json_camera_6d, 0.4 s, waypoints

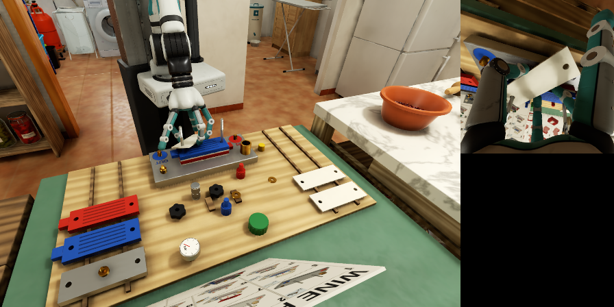R -113 -43 700, 12 95 29, 95 -3 -30, 57, tips 0 -36 146, 108 -35 134, 21 30 146, -21 30 146, -108 -35 133. Base. Camera 481, 3 -78 -63
{"arm": {"position": [-0.113, -0.043, 0.700], "rotation": [0.273, -0.317, 0.908, 0.954, -0.032, -0.298], "gripper": 0.057, "thumb": [0.000, -0.036, 0.146], "index": [0.108, -0.035, 0.134], "middle": [0.021, 0.030, 0.146], "ring": [-0.021, 0.030, 0.146], "little": [-0.108, -0.035, 0.133]}, "base": [0.000, 0.000, 0.000]}

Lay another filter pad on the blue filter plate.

{"arm": {"position": [-0.113, -0.045, 0.698], "rotation": [0.262, -0.349, 0.900, 0.959, -0.013, -0.284], "gripper": 0.042, "thumb": [0.000, -0.028, 0.144], "index": [0.098, -0.032, 0.141], "middle": [0.018, 0.024, 0.145], "ring": [-0.018, 0.025, 0.144], "little": [-0.099, -0.032, 0.140]}, "base": [0.000, 0.000, 0.000]}
